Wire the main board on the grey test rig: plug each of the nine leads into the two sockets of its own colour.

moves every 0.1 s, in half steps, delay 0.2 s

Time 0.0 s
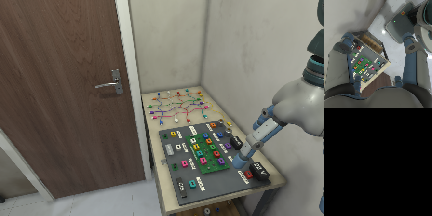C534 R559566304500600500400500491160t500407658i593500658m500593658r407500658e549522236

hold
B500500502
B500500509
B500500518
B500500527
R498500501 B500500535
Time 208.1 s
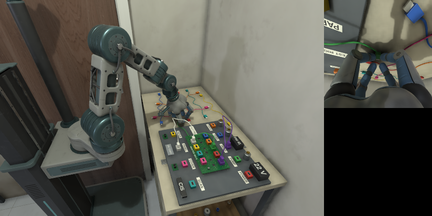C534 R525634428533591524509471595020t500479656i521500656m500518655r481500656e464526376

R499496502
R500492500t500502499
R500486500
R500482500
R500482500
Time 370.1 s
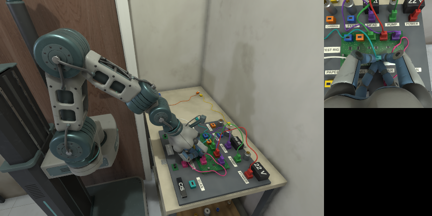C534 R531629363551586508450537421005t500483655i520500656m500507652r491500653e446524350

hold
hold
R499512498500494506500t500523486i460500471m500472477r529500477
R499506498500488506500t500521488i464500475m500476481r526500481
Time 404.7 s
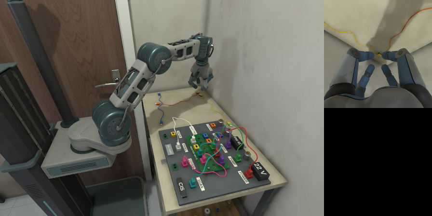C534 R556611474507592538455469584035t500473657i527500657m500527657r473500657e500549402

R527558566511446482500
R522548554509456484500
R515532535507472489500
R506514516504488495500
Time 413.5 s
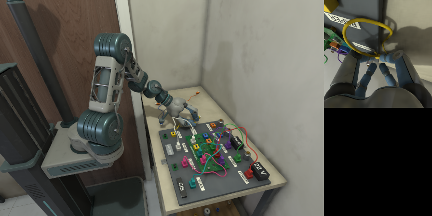C534 R537629416576565490532477592021t500477657i520500657m500518655r482500655e461533393

hold
Ri497500498
Rt500502499
R500498500
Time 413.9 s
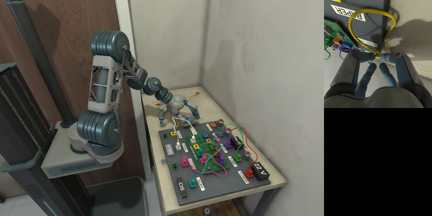C534 R537627416576565490532477592023t500477657i520500656m500519656r481500656e460532391

hold
R500500500t500504499i494501498m500497499r503500499
Rt500505498i493501497m500496498r504500498
Ri492501497r504500498
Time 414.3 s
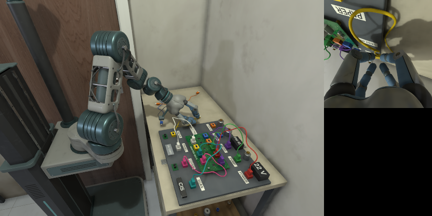C534 R537627416576565490532476592022t500477657i519500656m500518655r481500655e460531391

Rt500505498i493501497m500497499r503500499
Ri493501497
Ri493501497
Ri493502497
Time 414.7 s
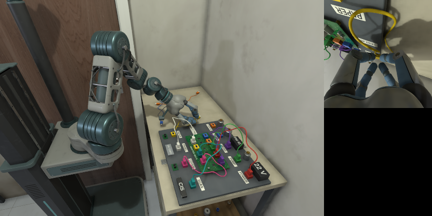C534 R537627416576565490532476592018t500478657i519500656m500514654r485500654e460532391

R496500499i493502497
R480500497i493502497
R462502494i493502497
R457502490i493502497
R461504489i493502497
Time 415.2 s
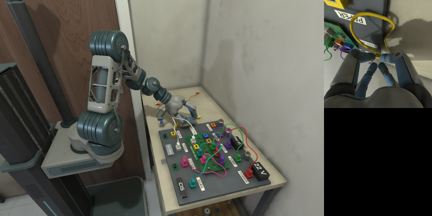C534 R533627416576564491532476592018t500478657i519500656m500514654r485500654e458531390

R477512494i493502497
R492518500i493502497
R500518500i493502497e501512511
R500514500i493502497e498512506
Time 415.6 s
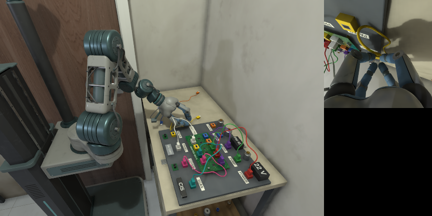C534 R528629414576564490532476592018t500478657i519500656m500514654r485500654e456531391

R499508498i493502497
Ri493503497
Ri492503497
Ri493503497
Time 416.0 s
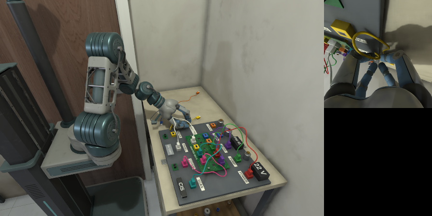C534 R528631414576564490532476592018t500478657i519500656m500514654r485500654e455532392

Ri493503497
Rt500502499i496501498
Rt500501500i501500500
R499504502t500501500i499500500
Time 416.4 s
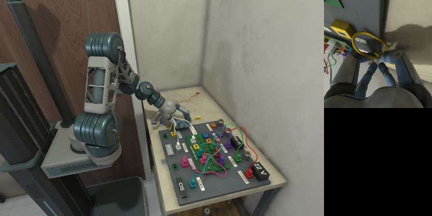C534 R528631414576565490532476592018t500477657i519500656m500514654r485500654e455532392

R501510504i499500500
R501516504i499500500
R499520502
Rt500502499m500504502r497500502
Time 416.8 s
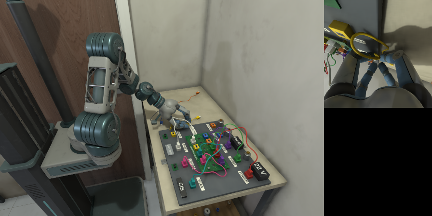C534 R528631414576564490532477592018t500477657i518500656m500514654r485500654e456533393

R499516504t500504499i497500499m500501501r499500501
R501510504
R499502504r501500500
R499494504
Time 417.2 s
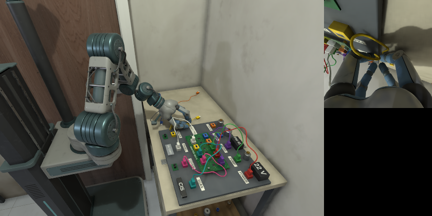C534 R528631414576564490532477592019t500477657i518500656m500516655r484500655e456533393

R499486502
R502478499t500503498i497500499m500501500r499500500
R502476499t500503499i497500499m500501501
R501482498
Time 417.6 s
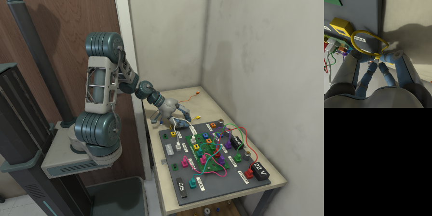C534 R528628415576565490532477592019t500477657i519500657m500516655r484500655e455532391

hold
hold
hold
Rt500504498i493500497m500497498r502500499
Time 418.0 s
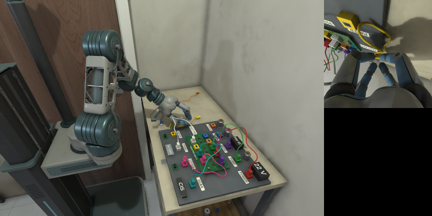C534 R528627414576565490532476592020t500477658i520500657m500516656r484500655e455530389

Rt500505498m500496498r504500499
Rt500506497i491500496m500495497
Rm500497499r503500499
Rt500506498
hold
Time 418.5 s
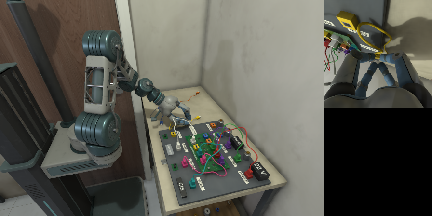C534 R528627414576565490532476592015t500478657i519500657m500512654r487500654e455530389

hold
R504480501511508513500
R510460503525518523500
R513448504542532522500t500506497i491501496m500498499r502500499
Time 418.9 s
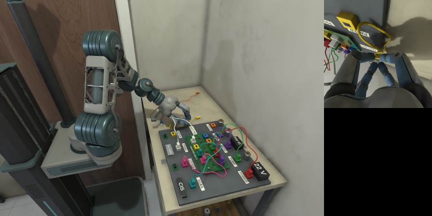C534 R528624415571569491537474589015t500478657i519500657m500512654r487500654e455529386

R512450508552546514500t500508496i489500495m500496498r504500498
R511450511557556512500t500507497i491500496m500498499r502500499
R511452511556558514500t500508497i489500495m500497498r504500498
R512454510555558513500t500509496i487500494m500495497r505500497
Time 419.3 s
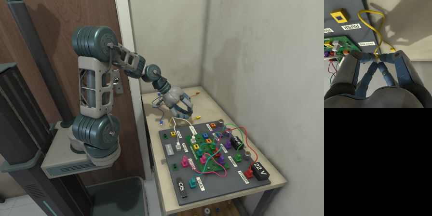C534 R530615416562579496563454563014t500478657i519500657m500511653r488500654e454525374

R511458507552558514500t500511495i486500493m500493496r507500496
R508462502550560514500t500512495i484500492m500492496r508500496
R507468491548564513500t500513494i482500491m500491495r510500495
R506480471544566512500
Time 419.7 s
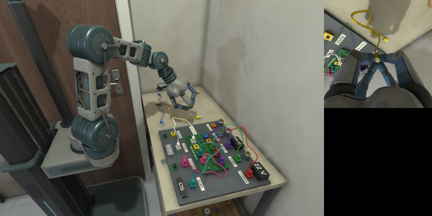C534 R532606418552585503585448510012t500478657i518500656m500510653r489500653e453524369

R506490450543568510500
R504496441542568507500i483500491
R502498440539570509500
R501500442539570509500
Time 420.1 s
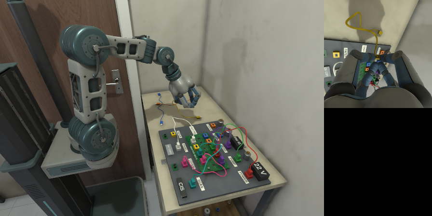C534 R533603409547588506579460454012t500479657i518500656m500510653r490500653e450523363

R501500444539570509500
R501498444539570509500
R502498447539570511500
R502498449537570510500
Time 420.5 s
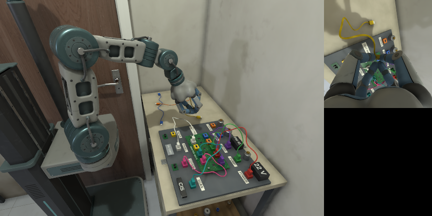C534 R533603398544589507546484413012t500479657i518500656m500510653r490500653e446523357

R500502448537570510500
R489522443536570506500
R478546436535568501500
R470562436532560498500
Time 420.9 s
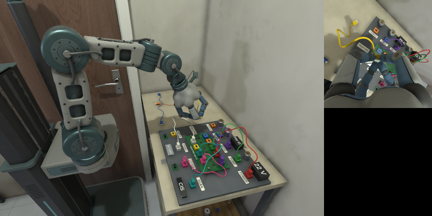C534 R533605386542590509497512401012t500479657i518500656m500510653r490500653e443523353

R467568441528550497500
R470562450522540496500
R476548460518532497500
R486528477511518499500
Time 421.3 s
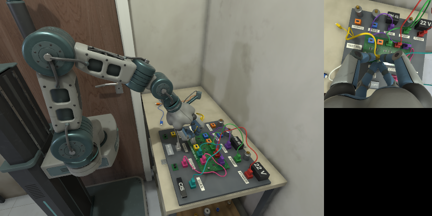C534 R526619373548587510459533415012t500479657i518500656m500510653r490500653e438523349

Rt500511495i485500492m500494497r506500496
Rt500507497i491500496m500499500r501500500
Rt500506498i493500497m500501501r499500501
R500500500
